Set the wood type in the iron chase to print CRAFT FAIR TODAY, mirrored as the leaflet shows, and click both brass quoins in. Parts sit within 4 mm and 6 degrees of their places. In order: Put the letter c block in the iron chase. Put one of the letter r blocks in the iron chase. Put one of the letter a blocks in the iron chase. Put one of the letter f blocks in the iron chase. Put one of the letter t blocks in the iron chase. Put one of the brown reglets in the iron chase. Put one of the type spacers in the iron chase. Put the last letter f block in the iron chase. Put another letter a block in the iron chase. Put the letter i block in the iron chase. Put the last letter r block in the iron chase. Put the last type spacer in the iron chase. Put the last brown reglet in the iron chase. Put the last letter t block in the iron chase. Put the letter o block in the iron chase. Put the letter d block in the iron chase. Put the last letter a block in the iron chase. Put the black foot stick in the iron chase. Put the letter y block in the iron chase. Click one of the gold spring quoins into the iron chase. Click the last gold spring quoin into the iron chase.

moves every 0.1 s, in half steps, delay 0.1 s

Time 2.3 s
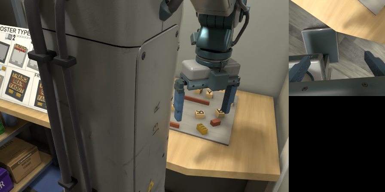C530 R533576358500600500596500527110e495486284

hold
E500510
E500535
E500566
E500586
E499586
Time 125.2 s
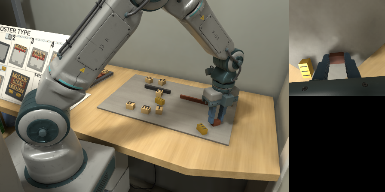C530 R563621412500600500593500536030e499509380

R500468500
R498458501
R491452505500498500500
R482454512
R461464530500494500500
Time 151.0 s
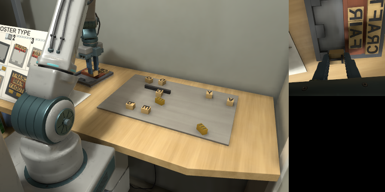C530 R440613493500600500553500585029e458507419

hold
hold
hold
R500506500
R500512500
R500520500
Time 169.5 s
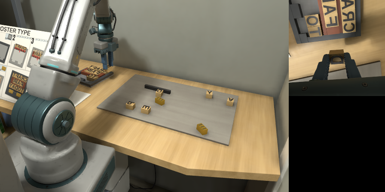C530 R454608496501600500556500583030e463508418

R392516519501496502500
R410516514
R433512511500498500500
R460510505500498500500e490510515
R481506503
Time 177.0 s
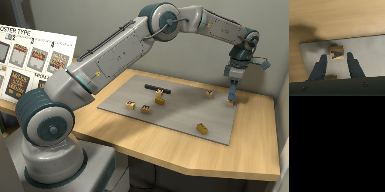C530 R587616445500600500457500410040e509535409

R500516500
hold
hold
R500500500
R500500500500500500495
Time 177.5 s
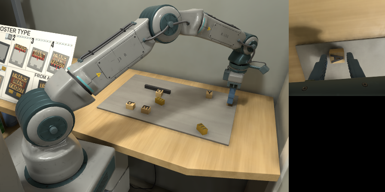C530 R587620445500600500458500409040e510536409

R500502500
hold
hold
R500500500500500500491
hold
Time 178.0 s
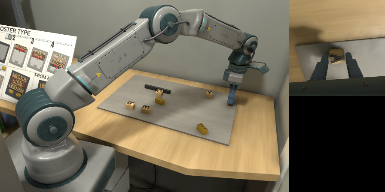C530 R587620445500600500458500409035e510537409

hold
hold
R500500500500500500496
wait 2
R500492500
R500482500
R500470500
R497460499
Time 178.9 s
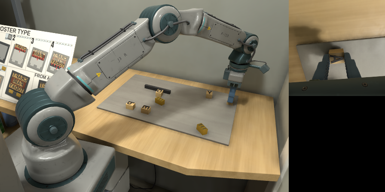C530 R587618445500600500458500409030e510536409

R490456503500496500500
R479456507500488500500
R457466516500476500500
R432476525500464500500
R403488535500450500500
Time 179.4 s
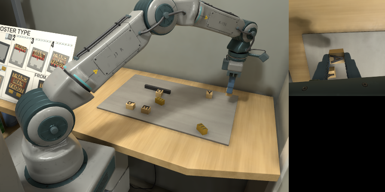C530 R583608446500600500466500406030e505529408

R386496540500440500500
R377500545498434501500
R375500546498432501500
R373500547498432501500
R372500545501434502500
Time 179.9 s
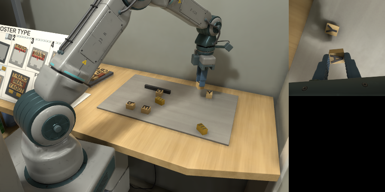C530 R554607457500600500519500402030e488513408

R373500547501434502500
R375500546498432501500
R375500546498432501500
R373500547500432500500
R375500546500432500500
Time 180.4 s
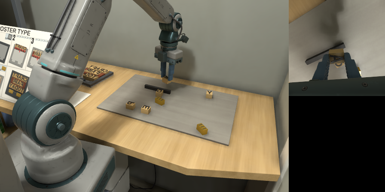C530 R520607469500600500572500430030e475504406

R373500547498432501500
R373500547499434503500
R376500548501434502500
R375500546500432500500
R373502547500432500500
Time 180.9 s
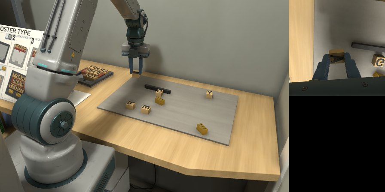C530 R487607480500600500599500484030e465502408

R373504547500432500500
R376504548500434500500
R376508548500432500500e481520537
R373512547501434502500
R379516544501436502500
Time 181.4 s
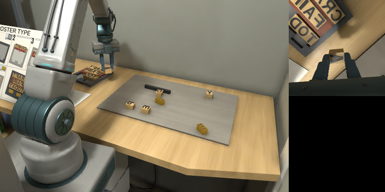C530 R454608492501600500589500545030e458505416

R385516543500438500500
R406516536500448500500
R430514526500462500500
R458510515501478502500
R479506507500490500500
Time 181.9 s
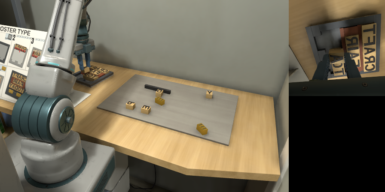C530 R427612502500600500557500582030e451512427

R492502502500496500500
R498500501
hold
hold
hold
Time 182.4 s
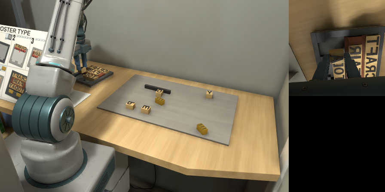C530 R424613503500600500553500585030e450514428

hold
R502506499
R502512499
R500520500
R500526500
R500526500
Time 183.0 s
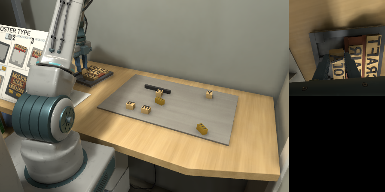C530 R425615503500600500553500585030e450514429

R500520500
R500512500
R502506499
R504502498
R505502497
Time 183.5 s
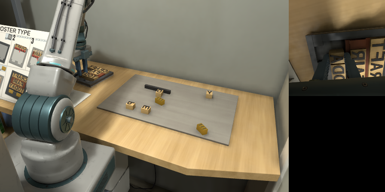C530 R425620503500600500553500585030e450516431

hold
hold
hold
R502502499500500500510
R502502499500500500504
hold
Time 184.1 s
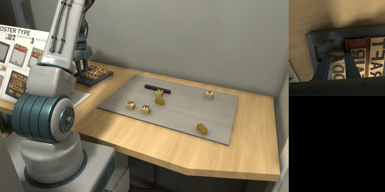C530 R425620502500600500553500585037e451516430

R501500502
R500496500
R500490500
R500480500
R500470500
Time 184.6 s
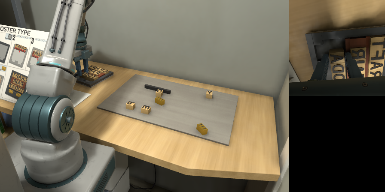C530 R425619502500600500553500585034e451515430

R504464498500500500488
R511464494
R530468489
R553476481500498500500
R581486473500496500500
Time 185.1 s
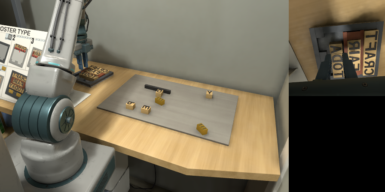C530 R428611501500600500553500585022e452511426

R599494465498494501500
R613500461
R618500458500496500500
R621500459499496498500
R621502459499494498500
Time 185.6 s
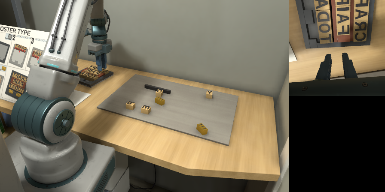C530 R454609493500600500550500587022e463506416

R621506459
R620508457500496500500
R618510458500494500500
R614512460e553510472
R599512465500496500500
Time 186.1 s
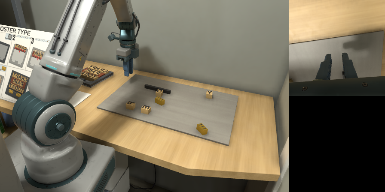C530 R485611482500600500546500589022e475505408

R580512471
R554510483500498500500
R529506491
R512502496
R504500498499500498500
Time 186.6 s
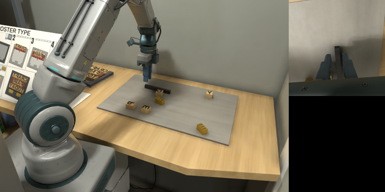C530 R503613476499600500544500590022e483507404

hold
hold
hold
R500510500
R499520503
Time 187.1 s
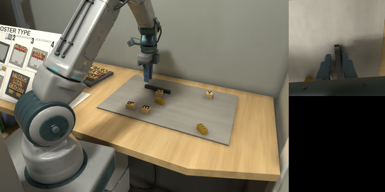C530 R504613476500600500544500590022e483508404

R499528503500502500500
R498528501
R500524500
R500518500
hold
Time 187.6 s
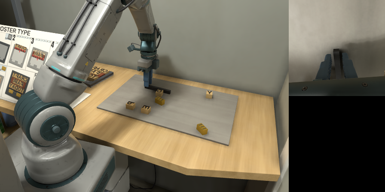C530 R504620476500600500545500590022e485510406

hold
hold
R500500500500500500495
R500502500
hold
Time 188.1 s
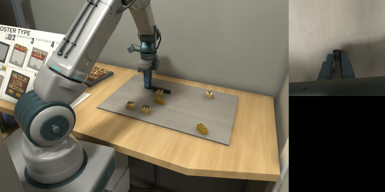C530 R504621476500600500545500590017e485510407

hold
R500500500500500500492
hold
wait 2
R500492500500500500496
R499482498500500500504
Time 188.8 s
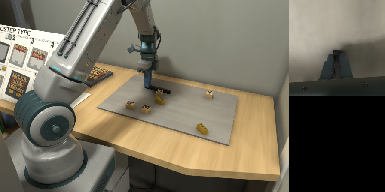C530 R504621477500600500545500590011e485510407

R499468498
R500458500
R492452502
R480452506
R459462513501502502500
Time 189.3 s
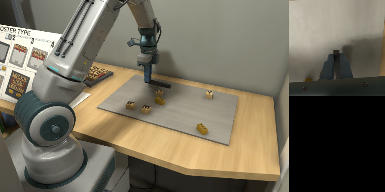C530 R503613476500600500545500590011e483507404

R438474519
R414488525501502502500
R396496530501502502500
R388500532501504502500
R386500533501504502500
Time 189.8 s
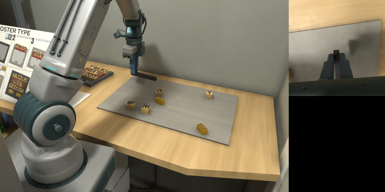C530 R485607481499600501546500589011e475504405

R386500533501504502500
R385500534501504502500
R385502536501504502500
R386504533501504502500
R386510533502504504500
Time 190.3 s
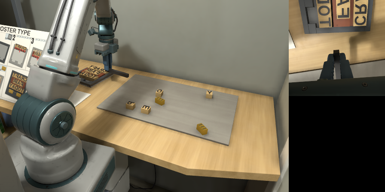C530 R455607490498600501549500587011e464504413

R386514533
R389516534501502502500
R394518531503504501500
R414516525
R437514518501502502500
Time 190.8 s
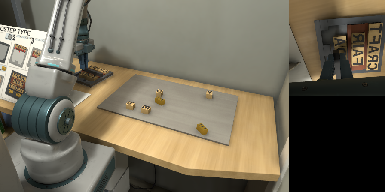C530 R426610498496600502552500585011e452509423

R464510513
R480508506
hold
hold
hold
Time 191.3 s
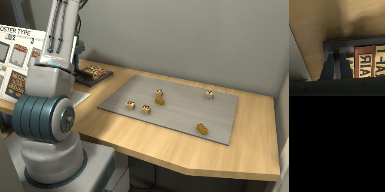C530 R416613501496600502553500585011e448512427

hold
R500508500
R500514500
R502516499
R503510501
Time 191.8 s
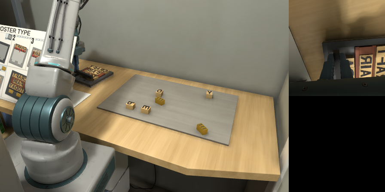C530 R416615501496600502553500585011e448513427

R503506505
R504502507
R504500507
R506500506
hold
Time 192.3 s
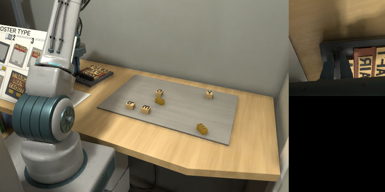C530 R417616502496600502553500585011e448514429

R501502502
R500504500
R499508498
R503508496
R504504495
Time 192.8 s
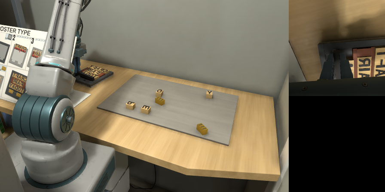C530 R417617502496600502553500585011e448514429

R505500497
R504502498
R504506498
R502510499
R502512499499500498500
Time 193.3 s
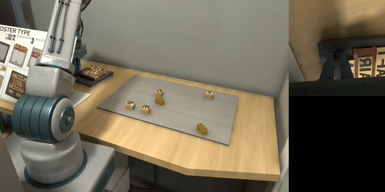C530 R418618502496600503553500585011e449514429

R500512500498500496500
R500512500496500493500
R500510500496500493500
R499506498
R498500496
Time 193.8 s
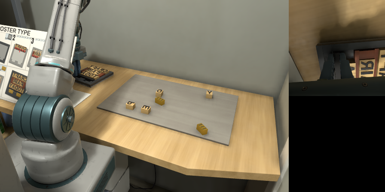C530 R418621502500600500553500585011e447516431

R497500495
hold
hold
hold
R500500500499500498510
R500500500499500498505
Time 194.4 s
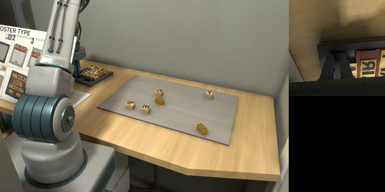C530 R417621501500600500553500585011e446516431

hold
hold
R500498500
R500490500
R500478500
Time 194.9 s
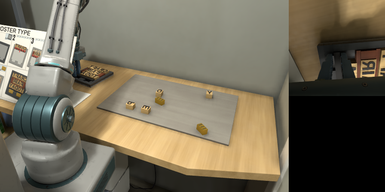C530 R417621501501600500553500585016e446516431

R500466500
R504460498501500502523
R513458495
R533464489
R557474483500496500500
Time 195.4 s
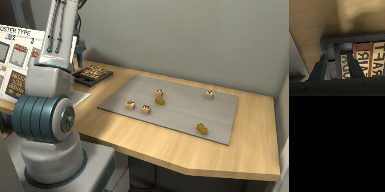C530 R419612501500600501553500585039e447513427

R584484476498494501500
R607494468498494501500e555480466
R620498466499494498500e559480462
R625500463499492498500e556484461
R627500462500492500500e551486459
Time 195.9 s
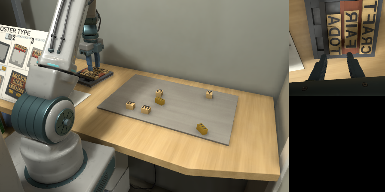C530 R444609494500600500548500587039e458507419

R629500461500492500500
R627500462500492500500
R627500462498492501500
R627500462498492501500
R627500462499492498500
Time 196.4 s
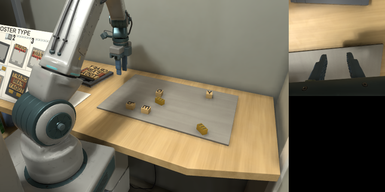C530 R478609485499600500542500591039e471505409

R627500462499494498500
R627500462500494500500
R628500464500492500500
R627500462500492500500
R627500462499492498500
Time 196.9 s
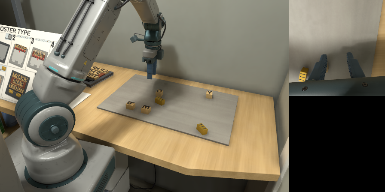C530 R511609475500600500535500594039e484507402

R628502464499492498500
R628504464500492500500
R626508465500492500500
R625510463500492500500
R619512464500494500500
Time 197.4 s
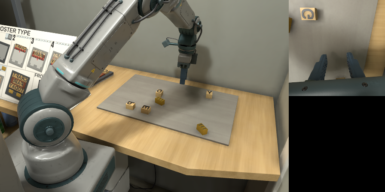C530 R544610466500600500528500596039e498515398

R606512469502494499500
R584512476501494497500
R557510483
R529506491
R512504496500500500500
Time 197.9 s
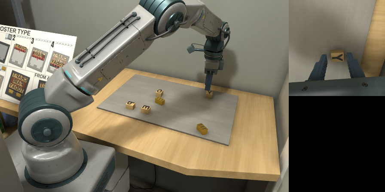C530 R567613460500600500524500597039e510526397

R504500500
hold
hold
hold
R500508500500502500500
R501518502500504500500
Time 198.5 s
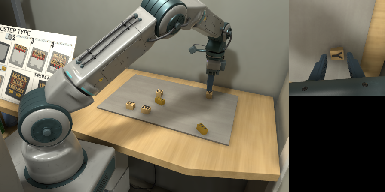C530 R568613459500600500524500597039e511528397

R501524502e509512500
R500526500500502500500e510512497
R501522497
R500514500
R501506502
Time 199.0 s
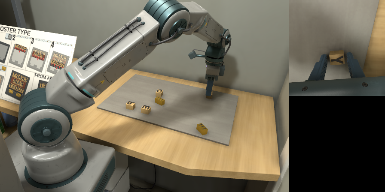C530 R568619459500600500526500596039e512530397

hold
R500500500
R500500500500500500495
hold
R500502500500500500491
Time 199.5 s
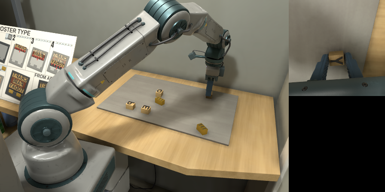C530 R568620460500600500526500596034e513530397

hold
hold
hold
R499494498
R499484498
R500470500
